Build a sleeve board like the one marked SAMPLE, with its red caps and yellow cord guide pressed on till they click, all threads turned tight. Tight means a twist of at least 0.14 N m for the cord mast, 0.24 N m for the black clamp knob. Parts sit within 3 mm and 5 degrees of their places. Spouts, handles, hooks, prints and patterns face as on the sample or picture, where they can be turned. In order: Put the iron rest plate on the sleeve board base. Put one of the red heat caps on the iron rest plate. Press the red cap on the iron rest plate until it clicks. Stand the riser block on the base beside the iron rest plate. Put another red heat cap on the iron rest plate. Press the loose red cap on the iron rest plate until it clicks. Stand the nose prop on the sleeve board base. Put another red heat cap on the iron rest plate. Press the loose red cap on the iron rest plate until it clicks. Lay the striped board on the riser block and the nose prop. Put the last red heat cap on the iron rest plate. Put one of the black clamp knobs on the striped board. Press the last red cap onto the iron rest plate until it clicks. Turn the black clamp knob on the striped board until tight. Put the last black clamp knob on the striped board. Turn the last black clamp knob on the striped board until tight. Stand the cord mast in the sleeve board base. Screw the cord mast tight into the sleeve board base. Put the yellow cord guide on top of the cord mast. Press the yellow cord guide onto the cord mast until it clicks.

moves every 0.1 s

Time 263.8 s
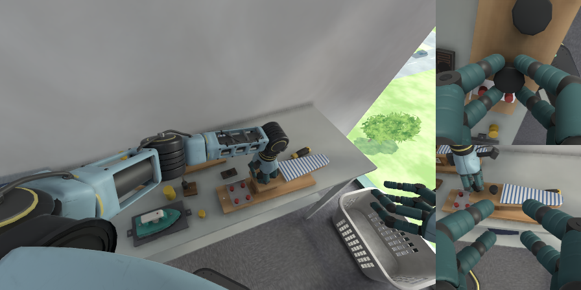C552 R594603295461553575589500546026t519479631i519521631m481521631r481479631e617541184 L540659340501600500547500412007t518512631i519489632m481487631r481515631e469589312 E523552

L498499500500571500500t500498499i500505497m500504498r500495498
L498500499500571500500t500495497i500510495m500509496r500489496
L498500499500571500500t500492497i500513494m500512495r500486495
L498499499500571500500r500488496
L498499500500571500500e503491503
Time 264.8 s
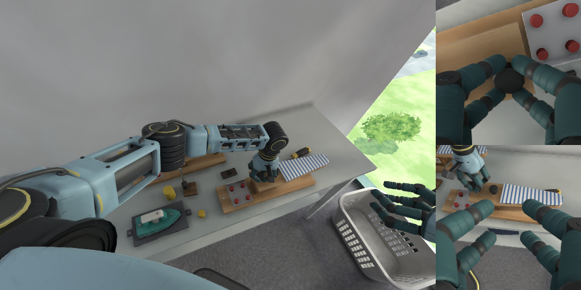C552 R594604295461553575589500546026t519479631i519521631m481521631r481479631e617541184 L540659340501600499400501509004t519510630i519490631m481490630r481512630e469583315 E523552

L498499500501571500500
L498499500501571500500
L498499500500571500500
L498499501501571500500
L498499501501571500500e504492502
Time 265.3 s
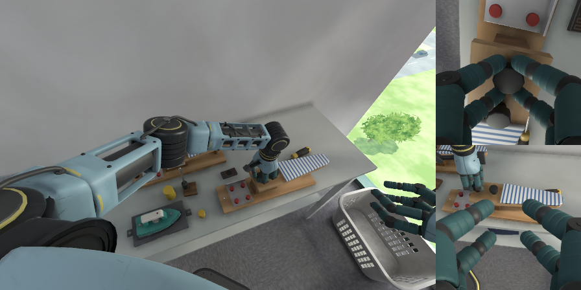C552 R594603295461553575589500546026t519479631i519521631m481521631r481479631e617541184 L540659339500600499451501587004t519510630i519490630m481490630r481512630e470581316 E523552

L498499501501572500500
L498499501501572500500
L498499501500571500500
L498499500500570500500
L498499500500565500500
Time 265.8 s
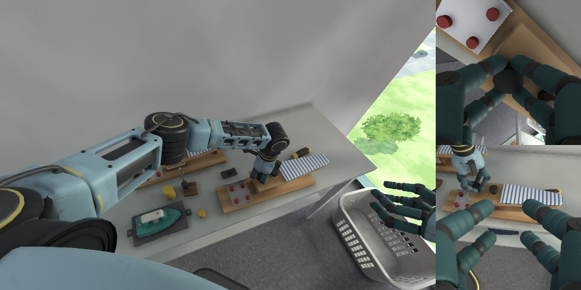C552 R594604295461553575589500546026t519479631i519521631m481521631r481479631e617541185 L540659340499600500553501585004t519510630i519490630m481490630r481512630e471579317 E523552

L498499500501557499500
L498499500501538499500
hold
hold
hold
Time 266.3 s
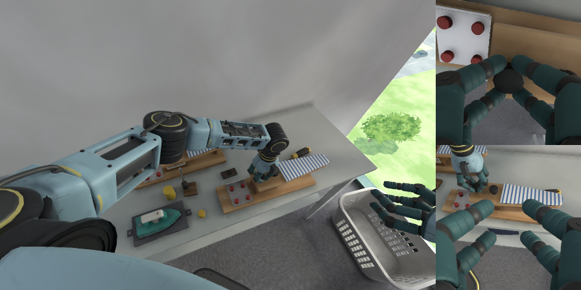C552 R594604295461553575589500546026t519479631i519521631m481521631r481479631e617541184 L540659340500600501589500546004t519510630i519491630m481490630r481512630e470578317 E523552

hold
L499498500t500497499i500506498m500505498r500495498
L499497500499497500500t500501500i500501500m500501500r500501500
L499497501499482500500t500502500i500498500m500498500r500502500e504497500
L499498500499464500500t500504500i500496500m500496500r500504500
L499498500500446500500t500506500i500492500m500494500r500506500
L498498500500435500500t500506501i500491500m500493500r500508501
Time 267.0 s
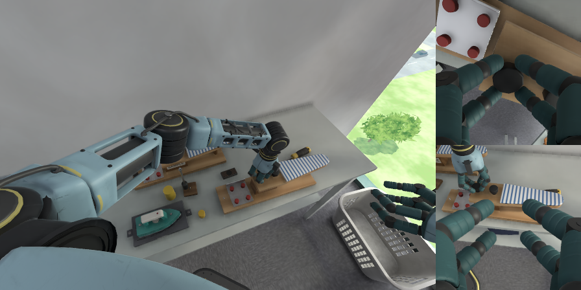C552 R594603295461553575589500546026t519479631i519521631m481521631r481479631e617541184 L540659340500600500575500567010t519513630i519488631m481486631r481515630e471578317 E523552

L498499500500430500500m500494500r500505501
L499499499499429500500i500497500m500497500r500502500e501503498
L499500499499429500500t500501500
L499499499499429500500r500499500
L498500499500429500500t500501500
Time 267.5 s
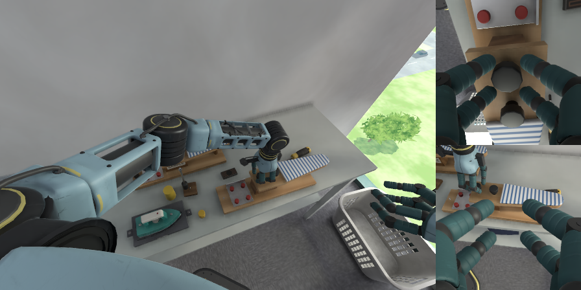C552 R594603295461553575589500546026t519479631i519521631m481521631r481479631e617541184 L540659340500600499469501595022t519519631i519480631m481480631r481520631e470580317 E523552

L498499499500428500500
L499500499500428500500e501503498
L499499499499429500500
L499500499499429500500
L498499499499429500500
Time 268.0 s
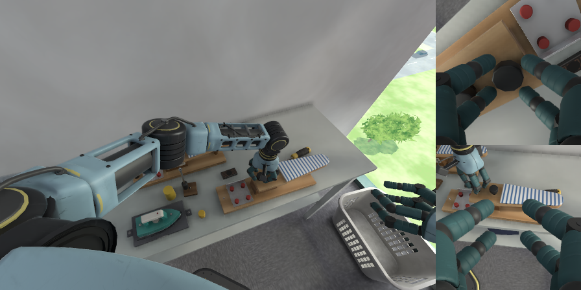C552 R594604295461553575589500546026t519479631i519521631m481521631r481479631e618541184 L540659340501600499402501518023t519519631i519480631m481480631r481519631e470582316 E523552

L498499499500429500500
L498499499500429500500e500505497
L498500499500429500500
L499499500500429500500
L499500500500429500500
